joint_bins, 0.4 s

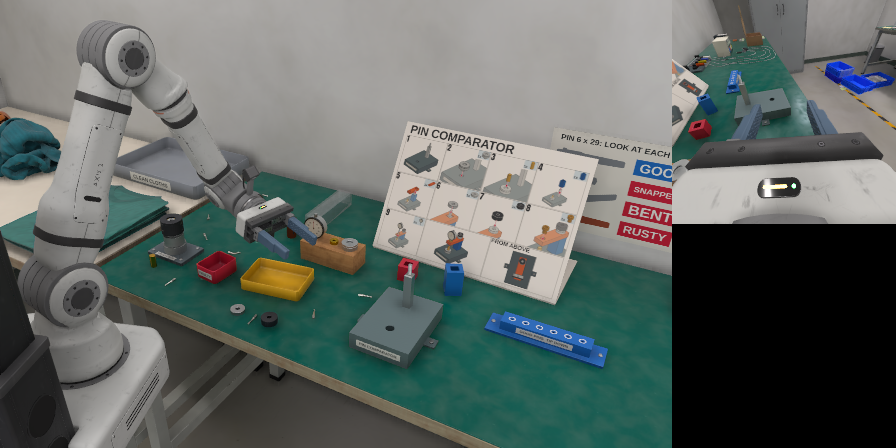R joints 28 21 133 -81 81 -28, 272 -360 156, -53 -82 -22, -85 53 3, 65. Torso joints 391. Camera -673 -610 746, 86 16 -49, 18 -98 0

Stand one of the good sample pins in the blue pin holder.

144 111 123 114 69 89 150 128
